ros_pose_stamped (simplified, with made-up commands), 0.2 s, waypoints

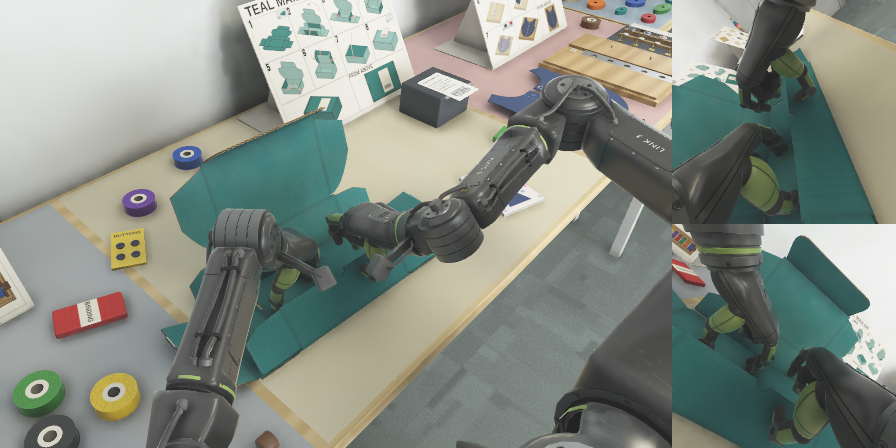R 489 15 42, 31 0 -95, 95 1 31, 28, tips 16 18 106, 16 78 108, 6 44 74, -10 40 66, -21 39 60. L 517 110 17, 13 3 -99, -32 95 -1, 57, tips 13 -10 124, 22 -83 125, 6 -82 125, -10 -41 64, -22 -40 58. Base. Camera 26 482 669, 56 -52 -65, -67 -74 2
right_pose: {position: {x: 0.4885, y: 0.0155, z: 0.0423}, orientation: {x: 0.696, y: 0.700, z: 0.113, w: 0.110}}
right_gripper: {position: 0.0279}
right_thumb: {thumb_x: 0.0157, thumb_y: 0.0178, thumb_z: 0.1062}
right_index: {index_x: 0.0159, index_y: 0.0778, index_z: 0.1076}
right_middle: {middle_x: 0.0059, middle_y: 0.0435, middle_z: 0.0745}
right_ring: {ring_x: -0.0099, ring_y: 0.0400, ring_z: 0.0663}
right_little: {little_x: -0.0213, little_y: 0.0390, little_z: 0.0599}
left_pose: {position: {x: 0.5167, y: 0.1103, z: 0.0173}, orientation: {x: -0.160, y: 0.985, z: 0.005, w: 0.066}}
left_gripper: {position: 0.0573}
left_thumb: {thumb_x: 0.0126, thumb_y: -0.0102, thumb_z: 0.1241}
left_index: {index_x: 0.0219, index_y: -0.0832, index_z: 0.1245}
left_middle: {middle_x: 0.0063, middle_y: -0.0819, middle_z: 0.1251}
left_ring: {ring_x: -0.0095, ring_y: -0.0409, ring_z: 0.0636}
left_little: {little_x: -0.0215, little_y: -0.0398, little_z: 0.0577}
base: {forward: 0.0000, left: 0.0000, turn_left: 0.000}

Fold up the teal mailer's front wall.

right_pose: {position: {x: 0.4805, y: 0.0140, z: 0.0470}, orientation: {x: 0.696, y: 0.701, z: 0.112, w: 0.110}}
right_gripper: {position: 0.0287}
right_thumb: {thumb_x: 0.0152, thumb_y: 0.0172, thumb_z: 0.1055}
right_index: {index_x: 0.0159, index_y: 0.0785, index_z: 0.1073}
right_middle: {middle_x: 0.0060, middle_y: 0.0435, middle_z: 0.0746}
right_ring: {ring_x: -0.0099, ring_y: 0.0401, ring_z: 0.0665}
right_little: {little_x: -0.0210, little_y: 0.0390, little_z: 0.0600}
left_pose: {position: {x: 0.5134, y: 0.1134, z: -0.0030}, orientation: {x: -0.156, y: 0.986, z: 0.010, w: 0.057}}
left_gripper: {position: 0.0547}
left_thumb: {thumb_x: 0.0146, thumb_y: -0.0121, thumb_z: 0.1247}
left_index: {index_x: 0.0239, index_y: -0.0821, index_z: 0.1250}
left_middle: {middle_x: 0.0062, middle_y: -0.0820, middle_z: 0.1251}
left_ring: {ring_x: -0.0095, ring_y: -0.0409, ring_z: 0.0635}
left_little: {little_x: -0.0213, little_y: -0.0398, little_z: 0.0578}
